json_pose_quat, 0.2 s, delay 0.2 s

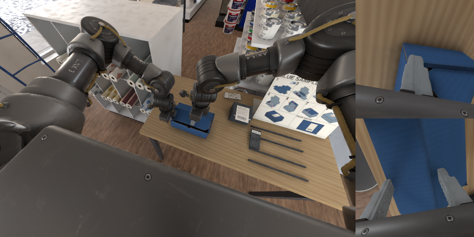R 450 40 182, 14 6 -99, 99 -8 14, 68. L 457 183 90, 20 -2 -98, 98 -7 20, 0. Base. Camera 113 22 685, 50 17 -85, 31 -95 0
{"right": {"position": [0.450, 0.040, 0.182], "rotation": [0.027, 0.730, 0.679, 0.074], "gripper": 0.068}, "left": {"position": [0.457, 0.183, 0.090], "rotation": [0.075, 0.729, 0.677, 0.068], "gripper": 0.000}, "base": [0.000, 0.000, 0.000]}

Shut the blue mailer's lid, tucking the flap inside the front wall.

{"right": {"position": [0.453, 0.040, 0.180], "rotation": [0.027, 0.730, 0.679, 0.073]}, "left": {"position": [0.458, 0.183, 0.084], "rotation": [0.069, 0.729, 0.678, 0.066]}}
